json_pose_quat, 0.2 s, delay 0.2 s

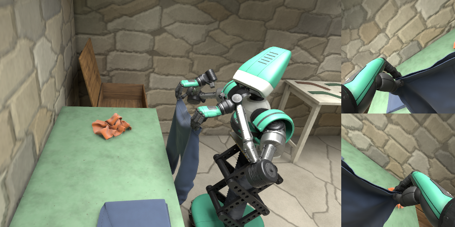R 437 -148 1152, 42 1 -91, 91 2 42, 0, tips 15 39 124, 22 50 126, 4 48 125, -13 47 121, -28 48 109. L 435 161 1157, 43 0 -90, -90 -2 -43, 0, tips 16 -37 125, 21 -52 126, 7 -49 126, -12 -47 122, -28 -49 109. Base. Camera 803 1125 1750, -22 -86 -47, -98 19 11
{"right": {"position": [0.437, -0.148, 1.152], "rotation": [0.149, 0.683, 0.699, 0.152], "gripper": 0.000, "thumb": [0.015, 0.039, 0.124], "index": [0.022, 0.050, 0.126], "middle": [0.004, 0.048, 0.125], "ring": [-0.013, 0.047, 0.121], "little": [-0.028, 0.048, 0.109]}, "left": {"position": [0.435, 0.161, 1.157], "rotation": [0.152, -0.698, 0.682, -0.156], "gripper": 0.000, "thumb": [0.016, -0.037, 0.125], "index": [0.021, -0.052, 0.126], "middle": [0.007, -0.049, 0.126], "ring": [-0.012, -0.047, 0.122], "little": [-0.028, -0.049, 0.109]}, "base": [0.000, 0.000, 0.000]}

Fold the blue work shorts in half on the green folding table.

{"right": {"thumb": [0.021, 0.077, 0.103], "index": [0.018, 0.028, 0.115], "middle": [0.005, 0.037, 0.119]}, "left": {"thumb": [0.021, -0.080, 0.102], "index": [0.019, -0.027, 0.114], "middle": [0.005, -0.037, 0.119]}}
